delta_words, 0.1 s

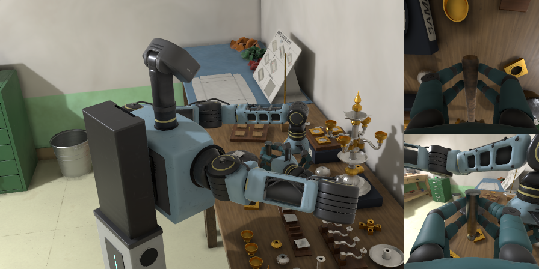R 170 782 1398, -38 2 92, 92 -2 38, 14, tips 19 -14 131, 19 17 130, -19 16 130, -19 -15 130. L 276 903 1491, 0 100 5, -99 0 -14, 19, tips 18 15 129, 19 -19 130, -19 -19 131, -19 16 131. Base. Camera 967, -3 45 89, 100 6 0

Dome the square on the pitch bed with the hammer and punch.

R left 1 up 1 near 1 close 14t500528484i499458470m499456465r499542467 L left 1 up 45 near 1 tipaway 1 close 15t500469480i500548464m500548462r500453461 B500500500
